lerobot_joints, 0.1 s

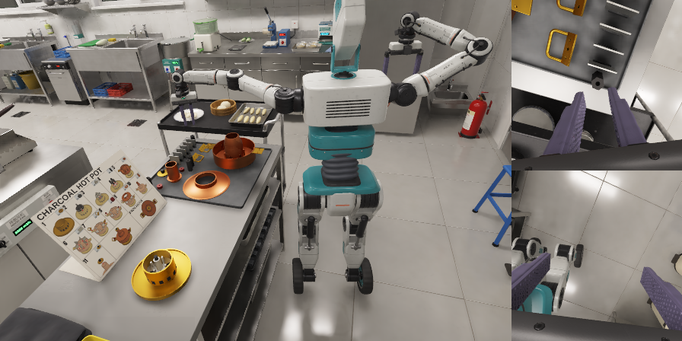R joints -17 115 55 118 -50 107 -131, 299 -310 329, 0 0 -100, 0 -100 0, 128. L joints 100 45 89 37 81 92 110, 316 767 147, 0 0 -100, -20 98 0, 33. Torso joints 377. Base. Camera -1195 254 859, 82 9 -57, 6 -99 -8
{"right_j1.pos": -16.7, "right_j2.pos": 115.0, "right_j3.pos": 54.7, "right_j4.pos": 117.6, "right_j5.pos": -50.3, "right_j6.pos": 106.9, "right_j7.pos": -130.6, "right_grip.pos": 100, "left_j1.pos": 100.5, "left_j2.pos": 44.6, "left_j3.pos": 88.7, "left_j4.pos": 36.7, "left_j5.pos": 80.7, "left_j6.pos": 92.2, "left_j7.pos": 109.7, "left_grip.pos": 25, "t1.pos": 377.5, "forward.pos": 0.0, "left.pos": 0.0, "turn_left.pos": 0.0}

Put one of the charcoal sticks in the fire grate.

{"right_j1.pos": -16.7, "right_j2.pos": 115.0, "right_j3.pos": 54.7, "right_j4.pos": 117.6, "right_j5.pos": -50.3, "right_j6.pos": 106.9, "right_j7.pos": -130.6, "right_grip.pos": 100, "left_j1.pos": 96.4, "left_j2.pos": 44.6, "left_j3.pos": 92.1, "left_j4.pos": 37.6, "left_j5.pos": 82.1, "left_j6.pos": 89.4, "left_j7.pos": 108.7, "left_grip.pos": 24, "t1.pos": 377.5, "forward.pos": 0.1, "left.pos": 0.0, "turn_left.pos": 0.0}
